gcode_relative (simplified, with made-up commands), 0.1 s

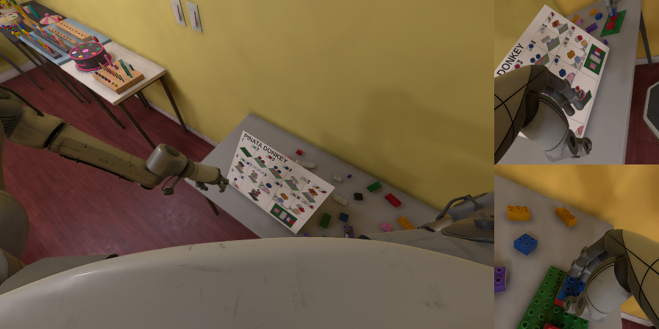R 101 -398 50, 15 -16 -97, -73 -68 0, 26, tips 15 29 134, 26 70 136, 6 71 135, -11 47 60. L 394 108 198, 0 0 -100, 0 100 0, 42, tips 14 -22 134, 26 -80 135, 7 -80 135, -11 -43 71. Base. Camera 120 -5 851, 50 -3 -87, -7 -100 0

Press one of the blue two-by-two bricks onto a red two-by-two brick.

T1 G91 G1 X0.5 Y0.0 Z-2.6 A0.0 B0.0 C0.0 S10.3
T2 G91 G1 X0.0 Y0.0 Z0.0 A0.0 B0.0 C0.0 S42.3
